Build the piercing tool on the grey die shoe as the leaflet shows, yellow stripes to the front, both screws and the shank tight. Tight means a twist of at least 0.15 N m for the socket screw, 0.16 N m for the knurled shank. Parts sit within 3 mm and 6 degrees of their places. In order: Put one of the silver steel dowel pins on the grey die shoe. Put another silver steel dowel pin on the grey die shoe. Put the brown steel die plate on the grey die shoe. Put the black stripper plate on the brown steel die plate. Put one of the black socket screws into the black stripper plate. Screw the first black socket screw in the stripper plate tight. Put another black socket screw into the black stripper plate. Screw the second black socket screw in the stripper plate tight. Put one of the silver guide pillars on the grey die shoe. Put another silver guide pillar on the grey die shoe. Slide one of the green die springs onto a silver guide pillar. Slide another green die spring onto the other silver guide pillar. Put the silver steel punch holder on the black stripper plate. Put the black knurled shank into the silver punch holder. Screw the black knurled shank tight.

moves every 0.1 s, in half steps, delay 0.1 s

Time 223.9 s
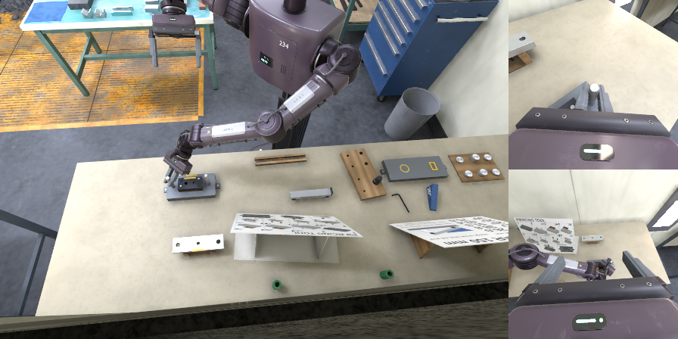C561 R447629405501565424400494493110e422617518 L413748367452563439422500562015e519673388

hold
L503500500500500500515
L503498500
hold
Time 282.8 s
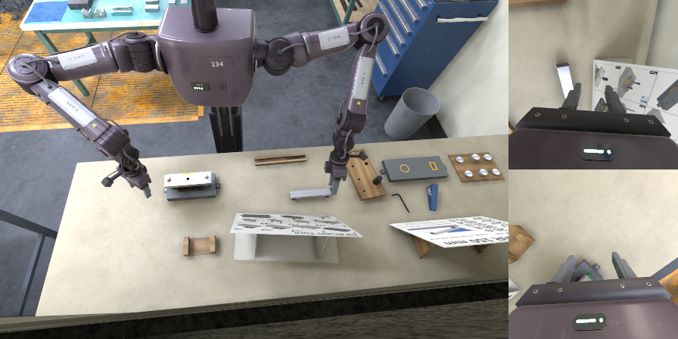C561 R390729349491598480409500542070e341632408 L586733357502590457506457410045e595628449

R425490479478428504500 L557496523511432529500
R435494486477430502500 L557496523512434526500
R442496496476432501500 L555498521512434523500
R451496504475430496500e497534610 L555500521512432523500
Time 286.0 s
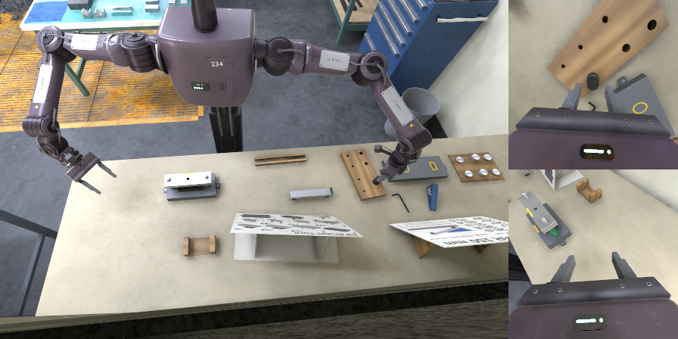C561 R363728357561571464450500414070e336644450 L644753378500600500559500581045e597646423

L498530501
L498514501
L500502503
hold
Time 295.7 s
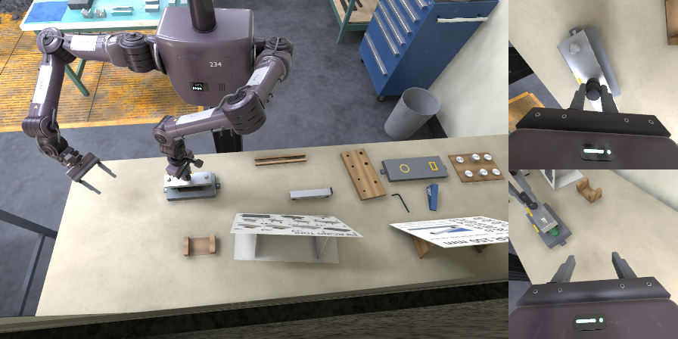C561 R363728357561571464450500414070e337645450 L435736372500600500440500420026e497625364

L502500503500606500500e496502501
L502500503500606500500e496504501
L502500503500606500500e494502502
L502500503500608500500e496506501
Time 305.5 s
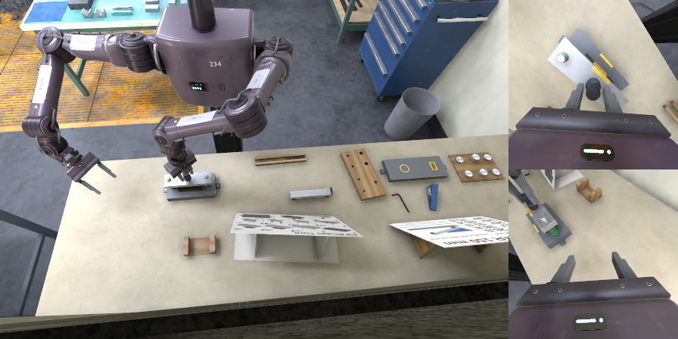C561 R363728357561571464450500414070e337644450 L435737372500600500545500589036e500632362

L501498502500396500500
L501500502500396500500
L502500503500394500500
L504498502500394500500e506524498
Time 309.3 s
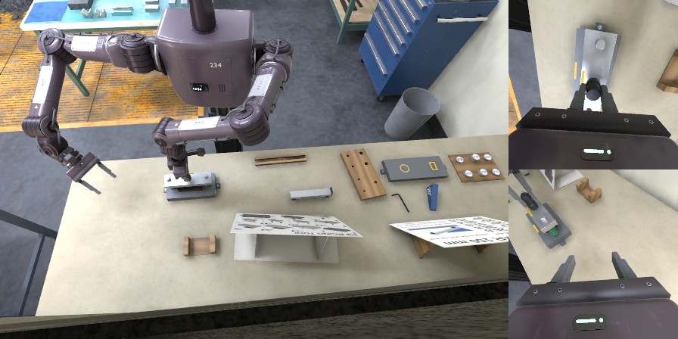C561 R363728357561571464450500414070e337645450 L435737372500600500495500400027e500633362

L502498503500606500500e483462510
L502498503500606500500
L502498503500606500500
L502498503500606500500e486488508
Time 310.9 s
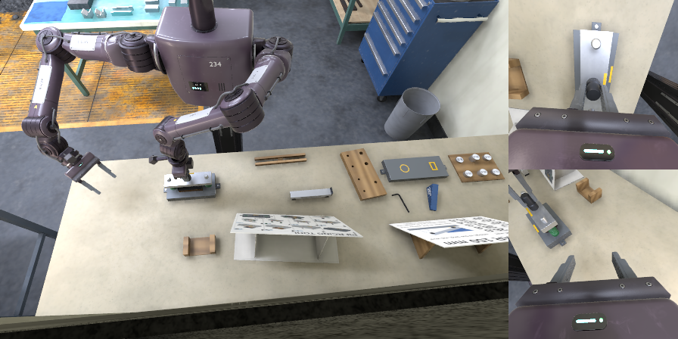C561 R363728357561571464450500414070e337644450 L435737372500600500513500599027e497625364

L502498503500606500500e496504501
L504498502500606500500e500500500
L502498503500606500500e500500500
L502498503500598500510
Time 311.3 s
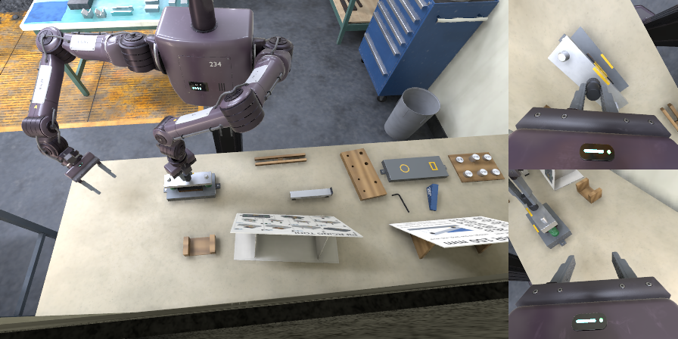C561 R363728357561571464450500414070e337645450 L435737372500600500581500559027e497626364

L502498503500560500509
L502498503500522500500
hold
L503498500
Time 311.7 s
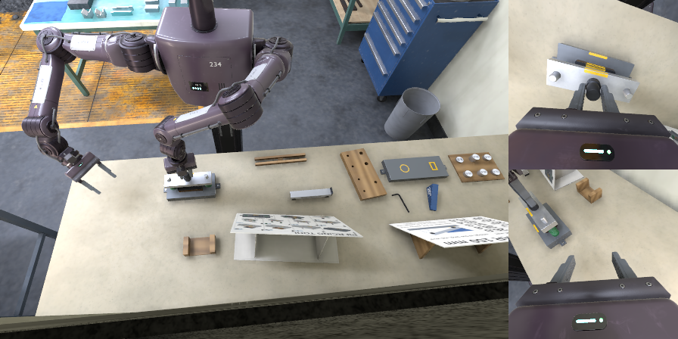C561 R363728357561571464450500414070e337645450 L435737372500600500597500525037e496623365

hold
L503498500498492501500
L501498502498454501500
L502498503500414500500
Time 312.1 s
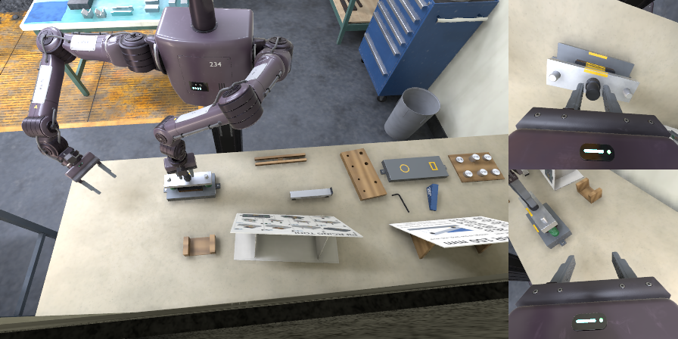C561 R363728357561571464450500414070e337645450 L435737372500600500595500532036e496625364

L501500502500398500500
L503500500500396500500
L504498502500394500500
L502498503500394500500
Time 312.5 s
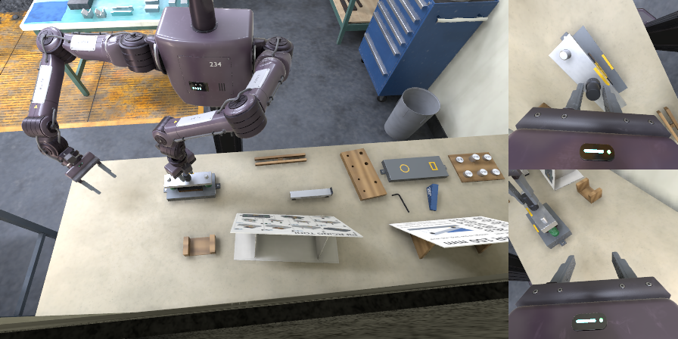C561 R363728357561571464450500414070e337645450 L435737372500600500546500589036e500633362

L502500503498394501500
L501500502498394501500
L501498502500396500500
L502498503500396500500e499518498
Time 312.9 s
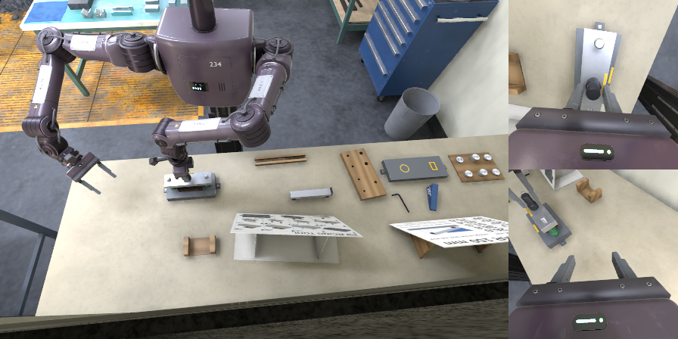C561 R363728357561571464450500414070e337645450 L435737372500600500467500594036e503641361

L502500503500394500500e496508501
L502498503500394500500e496500501
L503498500500396500500e493502500
L503500500500396500500e494502499
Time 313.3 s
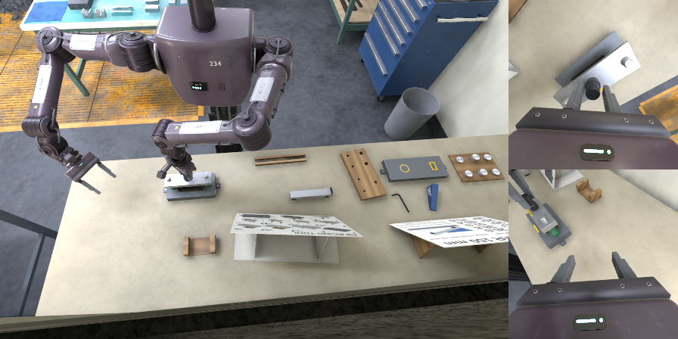C561 R363728357561571464450500414070e337644450 L435737372500600500409500542036e503642360

L504498502500394500500e494504499
Re497500492 L502498503499394498500e494496502
L502498503500394500500e496502501
L502500503498396501500e494500499
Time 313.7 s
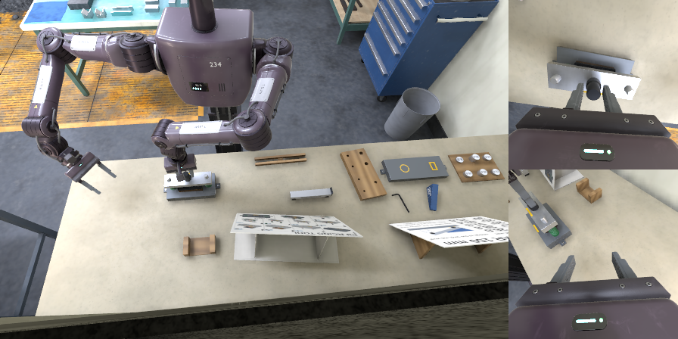C561 R363728357561571465450500414070e337645450 L435737372500600500407500464036e503642360

L503500500500396500500e496502501
L501498502500394500500e493500500
L502498503500394500500e496506501
L502498503500394500500e496500501
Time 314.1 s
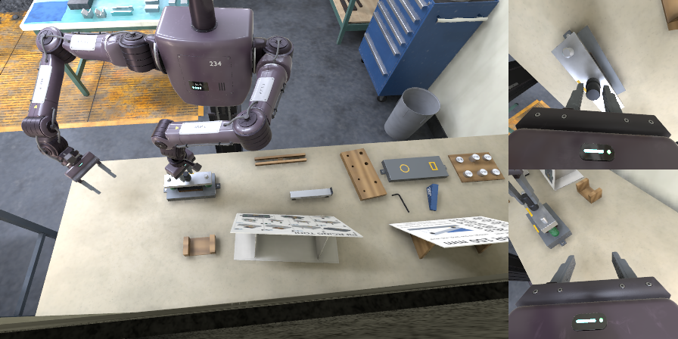C561 R363728357561571464450500414070e337645450 L435737372500600500462500408036e503642360

L503498500500394500500e496498501
L503500500500396500500e496498501
L502498503500394500500
L502498503500402500500
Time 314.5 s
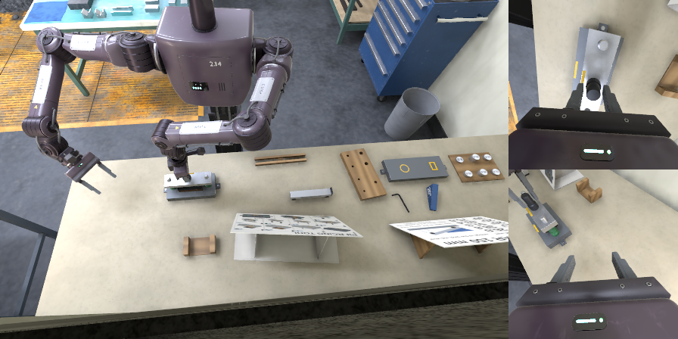C561 R363728357561571464450500414070e337645450 L435737372500600500540500408036e503643360

L504500502500440500500
Le496498501
L501498502500496500500
L500498503498500501464
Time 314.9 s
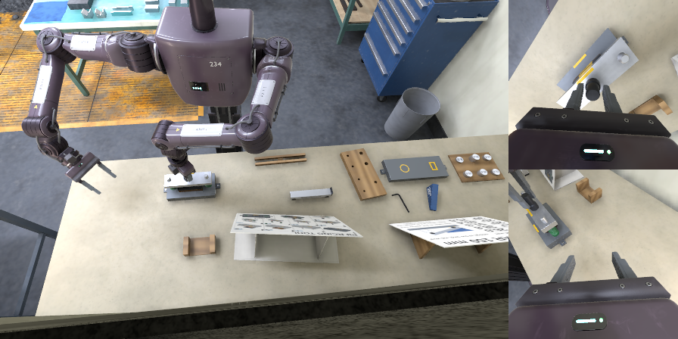C561 R363728357561571464450500414070e337645450 L435737372500600500571500429036e504644360

hold
hold
hold
hold
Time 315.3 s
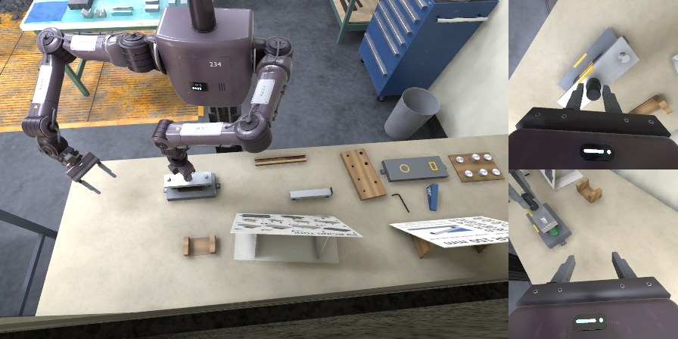C561 R363728357561571464450500414070e337645450 L435737372500600500571500429035e504644360

hold
hold
hold
L502498503500544500500
L502498503500590500500
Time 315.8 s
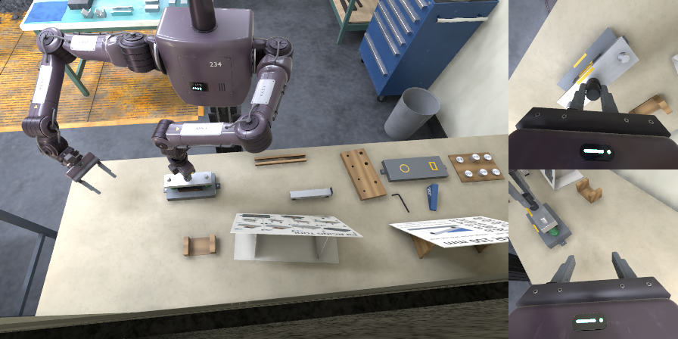C561 R363728357561571464450500414070e337645450 L435737372500600500568500426027e504643360

L502498503500604500500
L502498503500604500500e484462505
L502498503500606500500
L502498503499606498500
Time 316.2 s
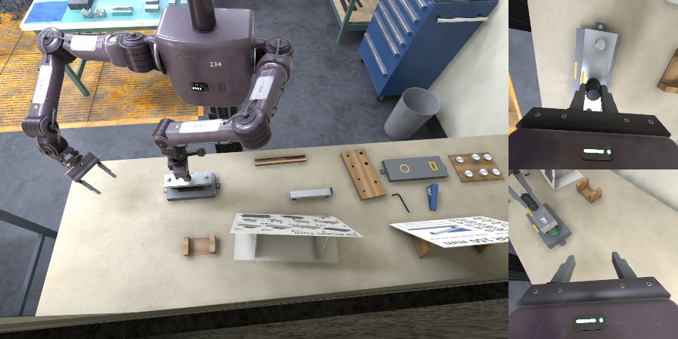C561 R363728357561571464450500414070e337645450 L435737372500600500485500401026e501636361

L502498503499606498500
L502498503500606500500
L502498503500606500500e480462513
L502498503500606500500
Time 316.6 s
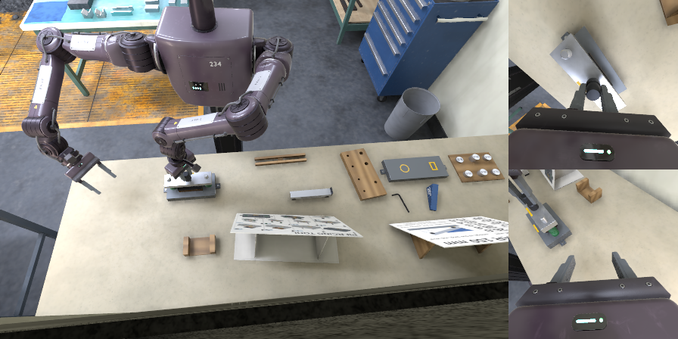C561 R363728357561571464450500414070e337645450 L435737372500600500418500442026e498629363

L502498503500606500500e484484509
L502498503500606500500e494502502
L502498503500606500500e494500502
L502498503500604500500e494502502
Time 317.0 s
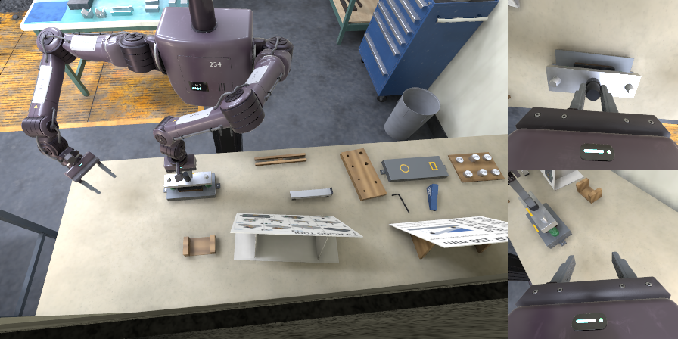C561 R363728357561571464450500414070e337645450 L435737372500600500400500510026e497626364

L502498503500604500500e496506501
L502498503500606500500e494502502
L504498502500606500500e494504502
L502498503500606500500e496508501
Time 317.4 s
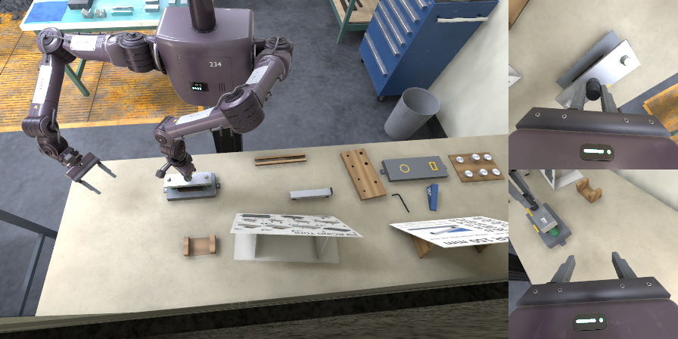C561 R363728357561571464450500414070e337645450 L435738372500600500438500578026e497626364

L504498502500606500500e498500501
L504498502500606500500e494502502
L502498503500604500500e492498503
L504498502500604500500e492500503
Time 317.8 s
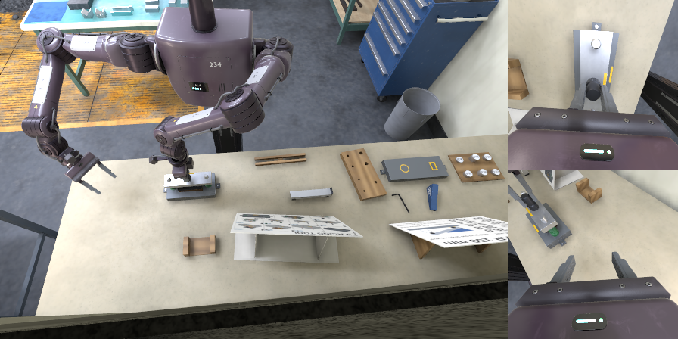C561 R363728357561571464450500414070e337645450 L435738372500600500513500599026e497626364

L502498503500606500500e496506501
L502498503500606500500e494502502
L502498503500606500500e492500503
L502498503500598500510
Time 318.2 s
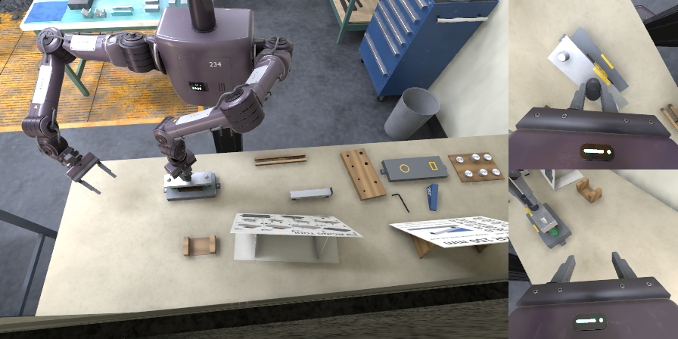C561 R363728357561571464450500414070e337645450 L435738372500600500586500550026e497626364

L502498503500560500500
L502498503500522500500
hold
L503498500
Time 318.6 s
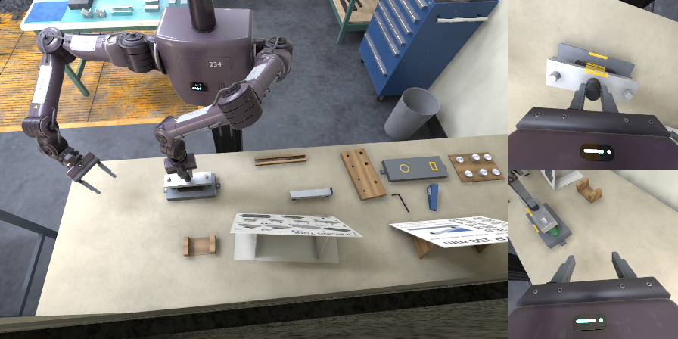C561 R363728357561571464450500414070e337645450 L435738372500600500597500525036e496623365

hold
L503498500500492500500
L503498500500454500500
L501498502500416500500
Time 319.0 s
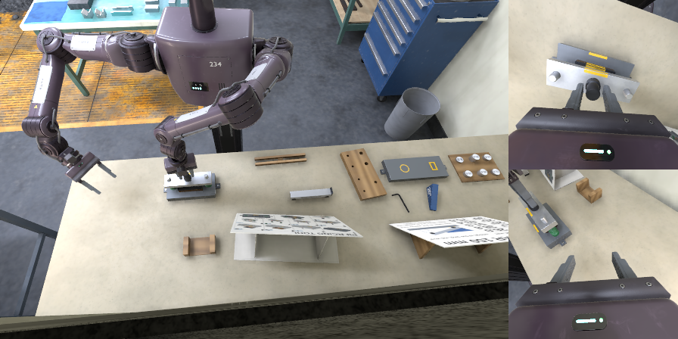C561 R363728357561571464450500414070e337645450 L435737372500600500595500532036e496625364

L502500503500398500500
L504500502497394500500
L502500503497394500500
L501498502500394500500
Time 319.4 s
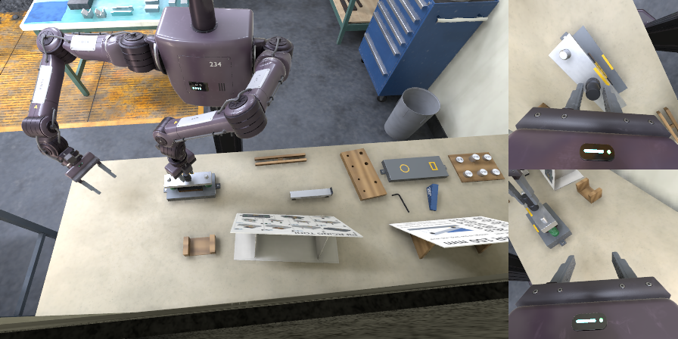C561 R363728357561571464450500414070e337645450 L435738372500600500546500589036e500633362

L501498502501394502500
L502498503500396500500
L504500502500396500500
L504500502498396501500
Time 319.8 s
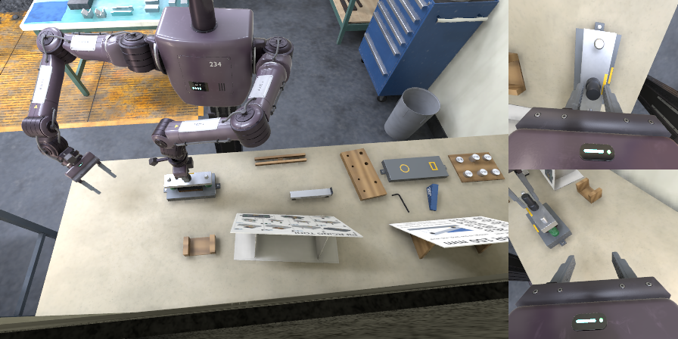C561 R363728357561571464450500414070e337645450 L435737372500600500468500595036e503641361

L502498503499394498500e494510502
Re498498494 L501498502500394500500e488492504
L501500502498394501500e496496501
L504500502500394500500e494500499
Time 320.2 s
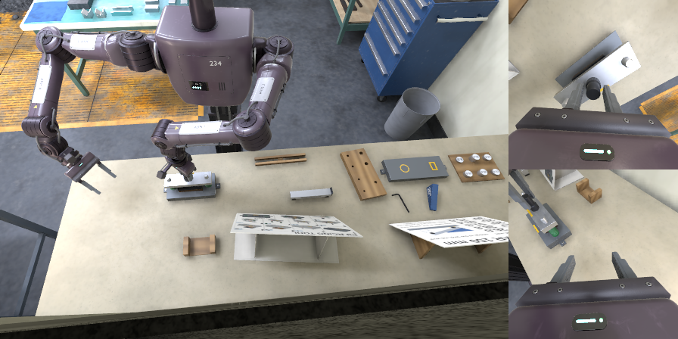C561 R363728357561571464450500414070e337645450 L435738372500600500406500533036e503642360

L502496503500394500500e498502501
L502498503500394500500e496504501
L501500502500396500500e494502502
Re498498494 L503500500500396500500e495500504
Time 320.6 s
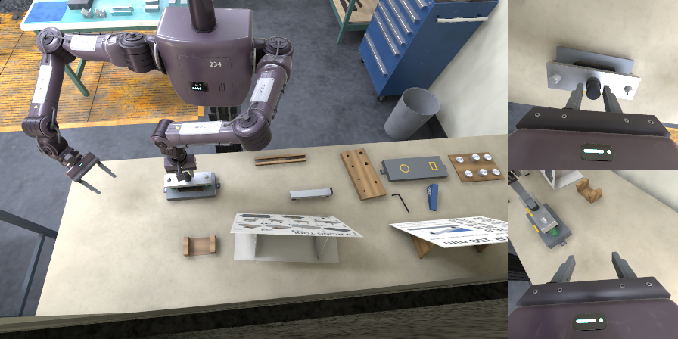C561 R363728357561571464450500414070e337644450 L435738372500600500407500464036e503642361

L502498503500394500500e493502500
L502498503500394500500e496496501
L501496502500394500500e496502501
L504498502500394500500e494500499
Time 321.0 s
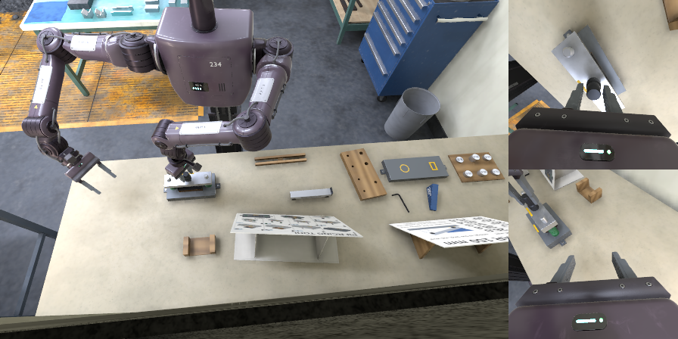C561 R363728357561571464450500414070e337645450 L435737372500600500471500404036e503642360

L504500502500394500500e496504501
L503498500500396500500e493500500
L501500502500396500500e498504501
L502500503498402501500
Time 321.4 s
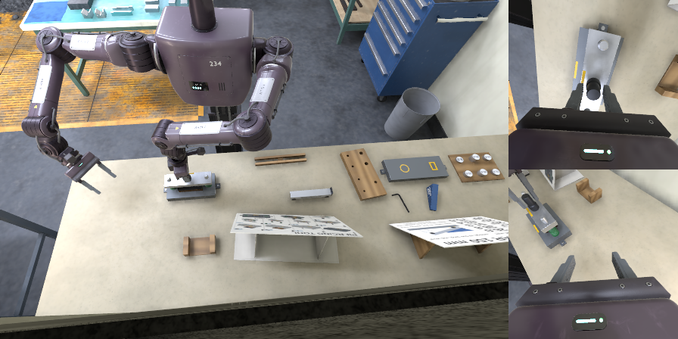C561 R363728357561571464450500414070e337645450 L435737372500600500540500408036e503642360

L502498503500438500500
L502498503500478500500
hold
hold
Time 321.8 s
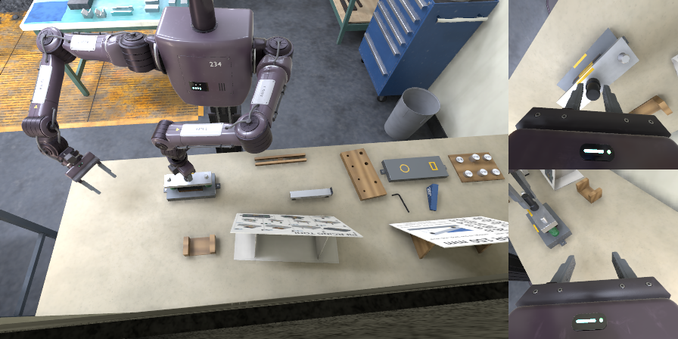C561 R363728357561571464450500414070e337645450 L435737372500600500571500430036e504645360

L501500502500502500463
hold
hold
L504498502
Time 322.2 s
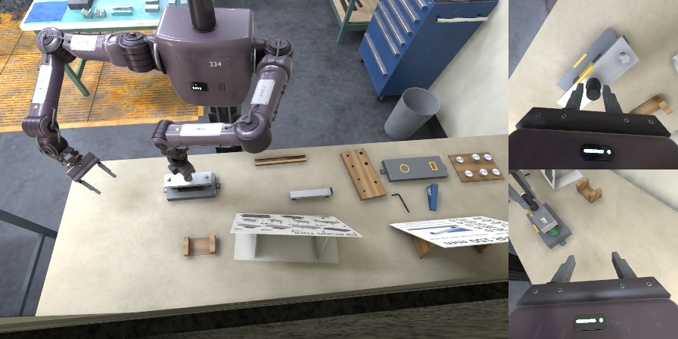C561 R363728357561571464450500414070e337645450 L435738372500600500571500429036e504645360

hold
hold
hold
hold
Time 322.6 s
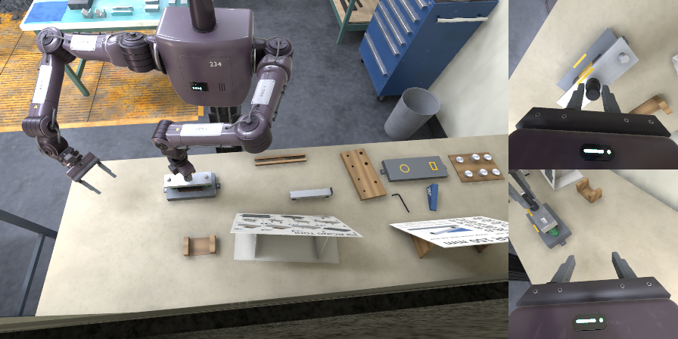C561 R363728357561571464450500414070e337645450 L435738372500600500571500429027e504645360

hold
hold
L501498502500508500500
L501498502500544500500
L501498502500584500500
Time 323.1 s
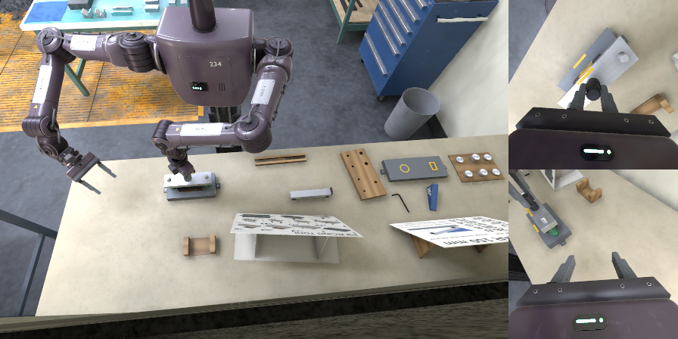C561 R363728357561571464450500414070e337645450 L435738372500600500560500420026e504644360

L501498502500604500500e486466501
L502498503500608500500
L502498503500606500500
L502498503500606500500e485464506
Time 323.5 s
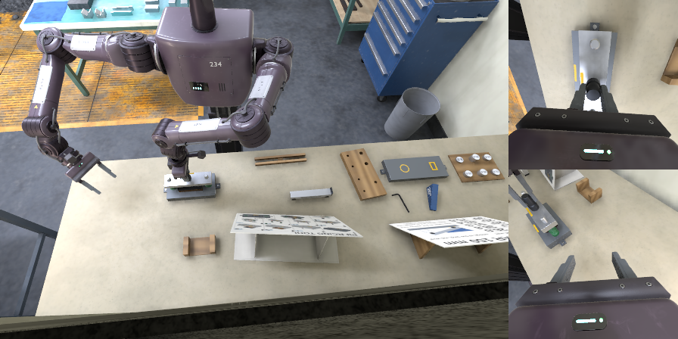C561 R363728357561571464450500414070e337645450 L435738372500600500484500401026e501637361

L502498503500608500500
L502498503500608500500e477462512
L502498503500606500500
L502498503500606500500
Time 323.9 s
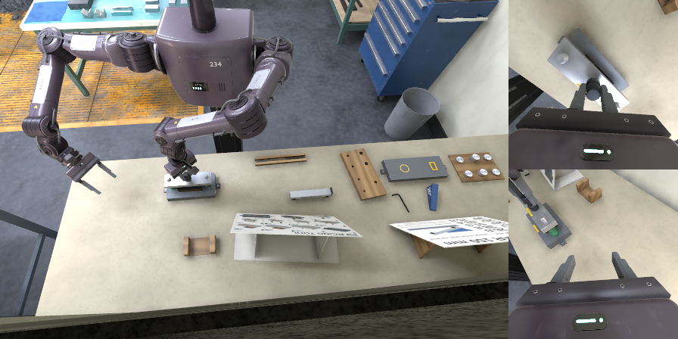C561 R363728357561571464450500414070e337645450 L435738372500600500417500444026e498628363

L502498503500606500500e486488508
L502498503500608500500e494504502
L502498503500606500500e494502502
L502498503500606500500e494500502
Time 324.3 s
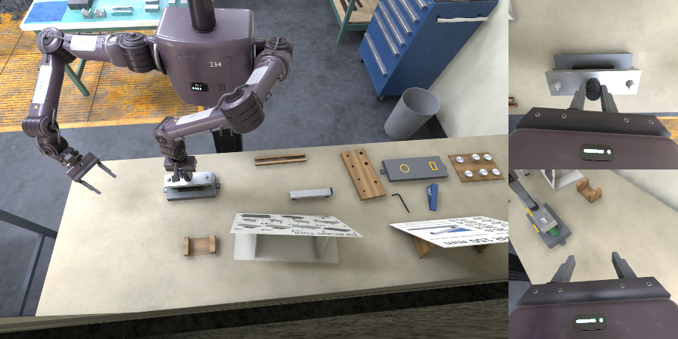C561 R363728357561571464450500414070e337645450 L435738372500600500402500522026e497626364

L502498503500608500500e496506501
L502498503500606500500e494504502
L504498502500606500500e494502502
L504498502500608500500e496506501
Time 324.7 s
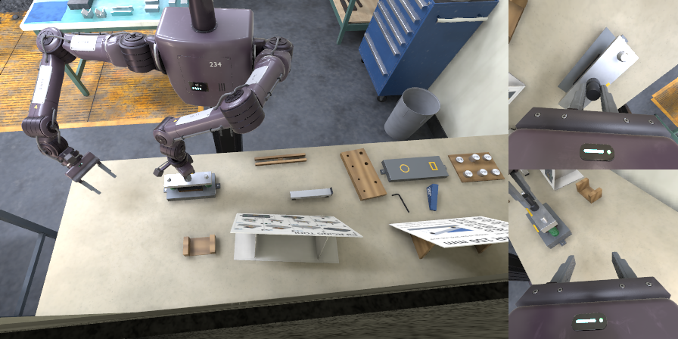C561 R363728357561571464450500414070e337645450 L435738372500600500449500586026e497626364

L504498502500608500500e494504502
L504498502500606500500e492502503
L504498502500606500500e494504502
L504498502500608500500e492500503
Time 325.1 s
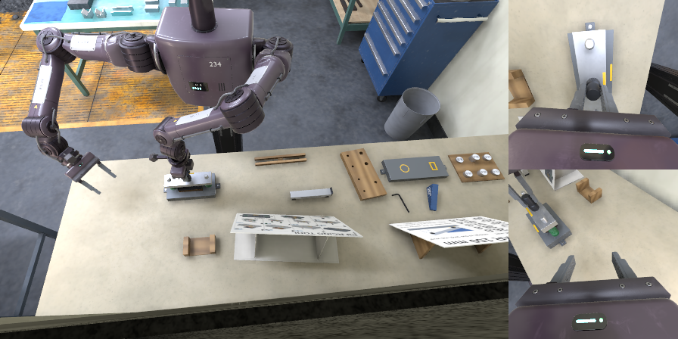C561 R363728357561571464450500414070e337645450 L435738372500600500536500593027e497627364

L502498503500610500500e494500502
L502500503500606500500e497508500
L502500503500588500500
L502500503500568500500e489494506
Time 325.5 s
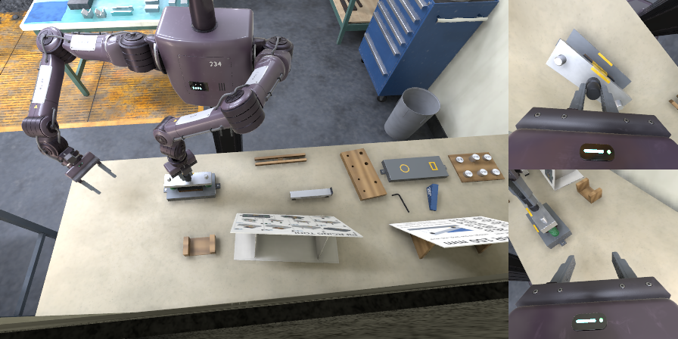C561 R363728357561571464450500414070e337645450 L435738372500600500585500552027e497626364

L502500503500552500500
L503500500500538500500
L503500500500522500500
hold
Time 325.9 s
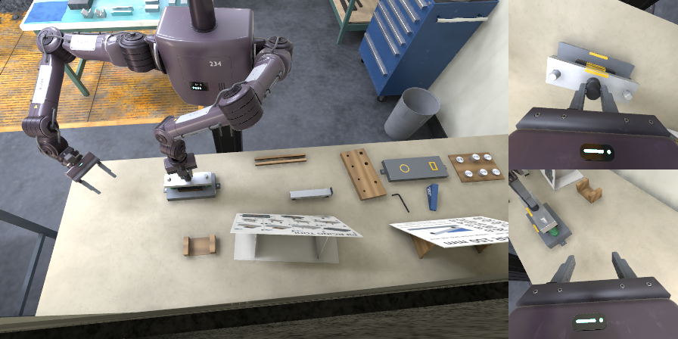C561 R363728357561571464450500414070e337645450 L435738372500600500597500526026e496624365

hold
L502500503500500500510
hold
hold
hold
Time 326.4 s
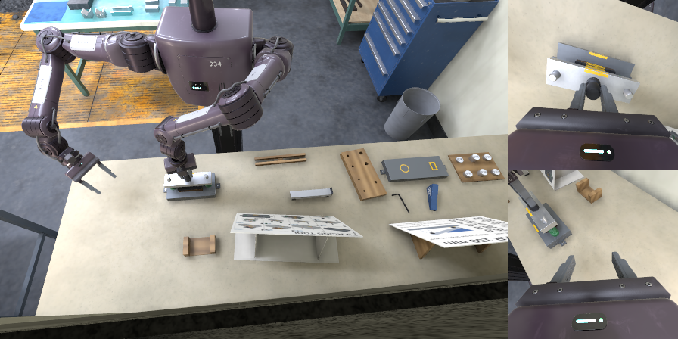C561 R363728357561571464450500414070e337645450 L435738372500600500597500526036e496624365

hold
hold
L501480502
L504462502
L507448500501498502500
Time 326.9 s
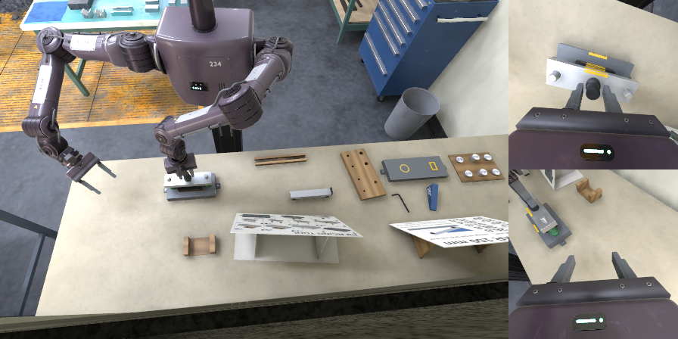C561 R363728357561571464450500414070e337645450 L435735372500600500597500526036e497622365

L516444498504490502540
L540452493511470504540
L565464487518450507540
L582474479522434513540
